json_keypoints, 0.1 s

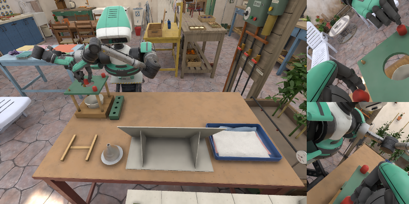R 299 -249 262, -14 28 -95, -15 94 30, 0, tips 21 44 80, 17 48 125, 6 44 75, -10 40 66, -22 38 59. L 473 -117 293, 3 -4 -100, 3 100 -3, 16, tips 16 -30 124, 24 -60 125, 7 -62 125, -10 -42 56, -22 -42 51. Base. Camera 1163 283 696, -77 -3 -63, -2 100 -3
{"right": {"points": [315.7, -282.7, 376.1, 300.3, -258.9, 259.0, 297.3, -240.1, 264.9], "thumb": [21.4, 44.2, 80.4], "index": [17.4, 47.7, 124.5], "middle": [5.8, 43.9, 74.7], "ring": [-10.1, 40.2, 66.0], "little": [-22.4, 38.4, 59.5]}, "left": {"points": [470.1, -112.5, 412.7, 473.9, -98.5, 292.2, 472.9, -134.9, 293.4], "thumb": [15.6, -30.0, 124.0], "index": [23.5, -60.4, 125.3], "middle": [6.6, -62.4, 125.3], "ring": [-10.0, -42.1, 56.0], "little": [-21.9, -41.8, 50.5]}, "base": [0.0, 0.0, 0.000]}

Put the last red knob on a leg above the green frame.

{"right": {"points": [315.5, -282.6, 376.1, 300.1, -258.8, 259.1, 297.1, -239.9, 265.1], "thumb": [21.8, 43.5, 80.8], "index": [17.4, 48.1, 124.3], "middle": [5.7, 43.6, 75.4], "ring": [-10.1, 40.1, 66.5], "little": [-22.4, 38.4, 59.4]}, "left": {"points": [463.0, -159.5, 409.7, 467.2, -154.4, 289.4, 466.0, -175.8, 290.3], "thumb": [17.1, -49.9, 117.4], "index": [21.7, -50.7, 122.6], "middle": [5.5, -51.6, 120.5], "ring": [-10.5, -41.5, 56.6], "little": [-21.4, -41.4, 50.7]}, "base": [-0.1, 0.0, 0.000]}
